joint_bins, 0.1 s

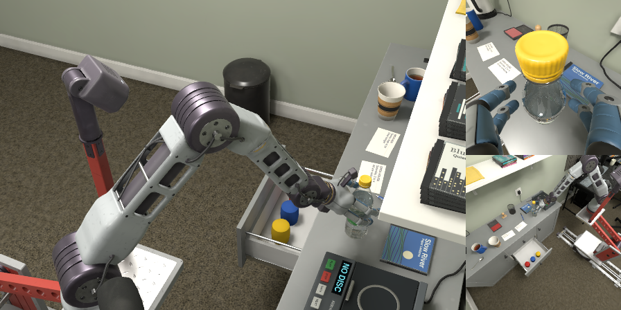R joints -49 39 111 1 -21 90, 762 540 580, 52 59 -62, 75 -66 0, 86, tips 18 -51 147, 18 51 146, -18 51 146, -18 -51 146. Torso joints 395. Camera 883 -492 1724, -31 65 -69, 91 41 -3

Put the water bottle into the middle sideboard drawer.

128 134 133 128 106 129 175 128 128 128 128 128 128 128 128 128 128 128 128 128
